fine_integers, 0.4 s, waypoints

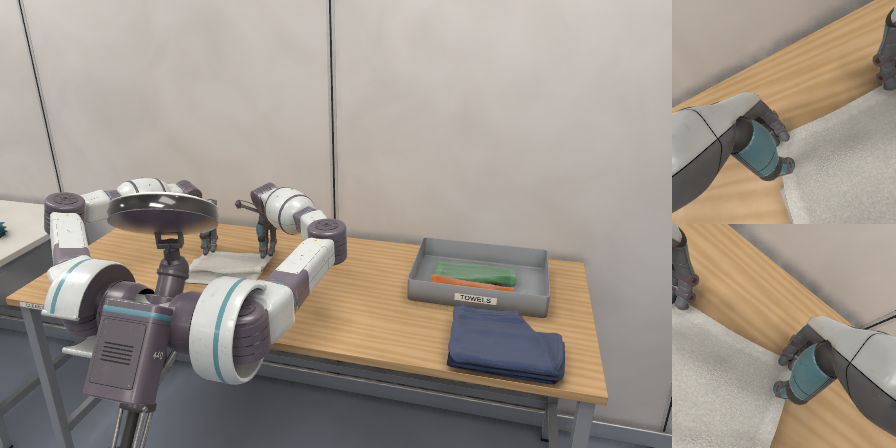R 926 98 829, -29 1 -96, 95 12 -29, 31, tips 21 33 153, 30 84 155, 6 84 154. L 900 323 829, -27 -10 -96, -95 -15 28, 31, tips 21 -32 153, 30 -84 154, 6 -84 154. Base. Camera -904 -743 1799, 88 27 -40, 28 -96 -2
92613,9846,82950,-19298,-21620,2750,3057,2077,3283,15309,2986,8359,15465,589,8400,15438,89975,32285,82855,21957,-18654,-2004,3142,2079,-3218,15316,2986,-8369,15448,582,-8431,15414,0,0,0

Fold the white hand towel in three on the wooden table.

92431,9822,82378,-19970,-22302,1257,3254,2092,3263,15313,3006,8511,15495,589,8586,15452,89809,32348,82314,22588,-19519,-773,3380,2094,-3198,15319,3016,-8515,15523,590,-8632,15520,3,16,1
